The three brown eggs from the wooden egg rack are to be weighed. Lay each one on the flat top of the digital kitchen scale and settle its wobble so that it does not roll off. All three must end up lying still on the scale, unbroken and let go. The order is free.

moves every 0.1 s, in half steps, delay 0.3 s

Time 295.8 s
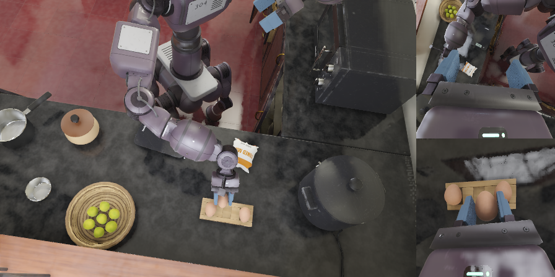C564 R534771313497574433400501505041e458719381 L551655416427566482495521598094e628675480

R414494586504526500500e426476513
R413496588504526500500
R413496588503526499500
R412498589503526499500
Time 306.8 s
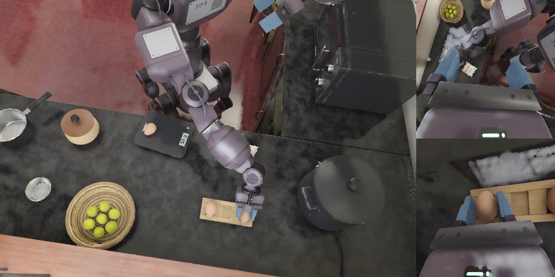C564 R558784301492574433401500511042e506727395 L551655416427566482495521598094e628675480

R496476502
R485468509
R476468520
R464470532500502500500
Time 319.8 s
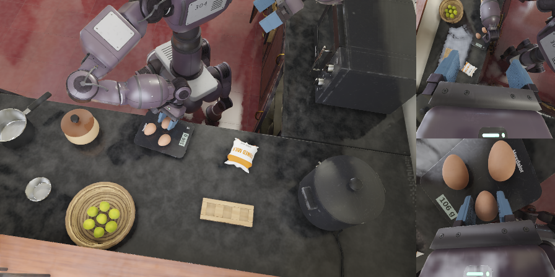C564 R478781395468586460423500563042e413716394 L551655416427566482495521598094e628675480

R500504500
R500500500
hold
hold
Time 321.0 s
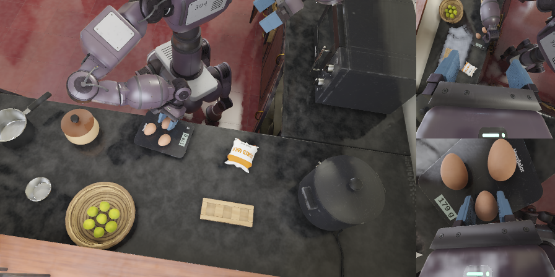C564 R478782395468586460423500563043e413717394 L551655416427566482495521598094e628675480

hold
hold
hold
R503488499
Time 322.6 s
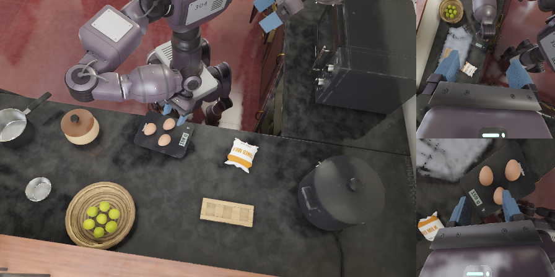C564 R488755388468586460423500563060e418706390 L551655416427566482495521598094e628675480

hold
hold
hold
hold
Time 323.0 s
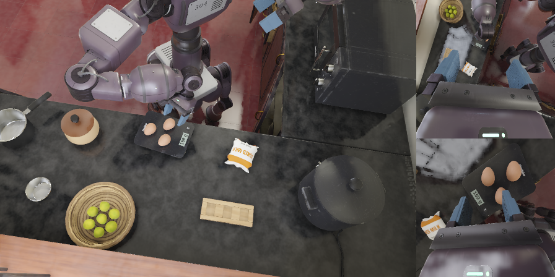C564 R488753387468586460423500563060e418704390 L551655416427566482495521598094e628675480

hold
hold
hold
hold
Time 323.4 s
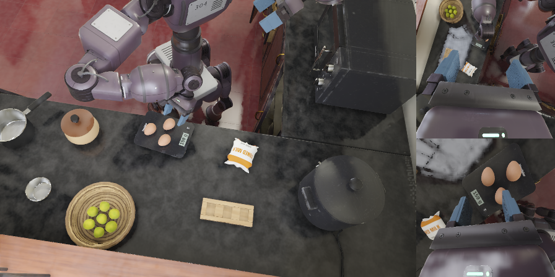C564 R488753387468586460423500563060e418704390 L551655416427566482495521598094e628675480

hold
hold
hold
hold
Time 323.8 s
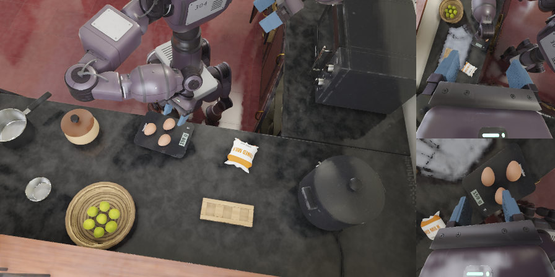C564 R488753387468586460423500563060e418704390 L551655416427566482495521598094e628675480

done
